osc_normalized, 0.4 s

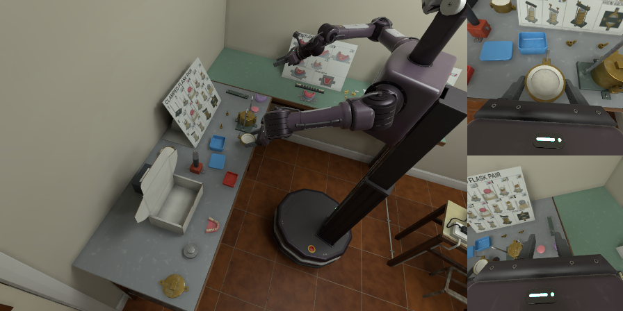R 614 -121 326, 75 18 -64, 23 -97 0, 39. L 508 206 64, 70 28 -66, 38 -93 0, 80. Base. Camera 69 993 1039, 35 -52 -78, -77 -64 8

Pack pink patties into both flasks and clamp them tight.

[0.001, -0.004, -0.001, 0.000, 0.000, 0.000, 0.28, 0.025, -0.553, 0.149, 0.000, 0.000, 0.000, -0.27, 0.000, 0.000, 0.000]
